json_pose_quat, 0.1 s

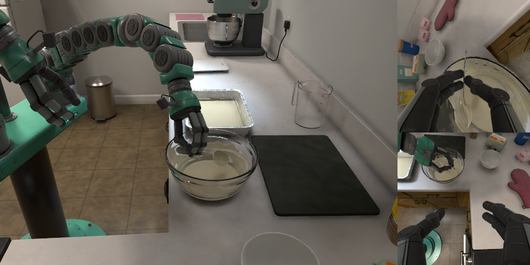R 598 -440 299, 56 15 -81, 34 -94 6, 70, tips 0 -44 146, 12 43 147, -12 43 147. L 820 -298 148, 39 -58 -72, -76 24 -60, 0, tips 0 9 144, 12 -7 146, -12 -7 146. Camera 995 -954 597, -21 84 -51, 97 25 2
{"right": {"position": [0.598, -0.440, 0.299], "rotation": [0.025, -0.936, -0.175, -0.303], "gripper": 0.070, "thumb": [0.000, -0.044, 0.146], "index": [0.012, 0.043, 0.147], "middle": [-0.012, 0.043, 0.147]}, "left": {"position": [0.820, -0.298, 0.148], "rotation": [0.013, -0.490, 0.788, -0.374], "gripper": 0.000, "thumb": [0.000, 0.009, 0.144], "index": [0.012, -0.007, 0.146], "middle": [-0.012, -0.007, 0.146]}}

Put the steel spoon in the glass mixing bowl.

{"right": {"position": [0.598, -0.441, 0.299], "rotation": [0.026, -0.936, -0.175, -0.303]}, "left": {"position": [0.820, -0.303, 0.120], "rotation": [0.006, -0.490, 0.787, -0.374], "thumb": [0.000, 0.002, 0.141], "index": [0.012, 0.000, 0.143], "middle": [-0.012, -0.002, 0.143]}}
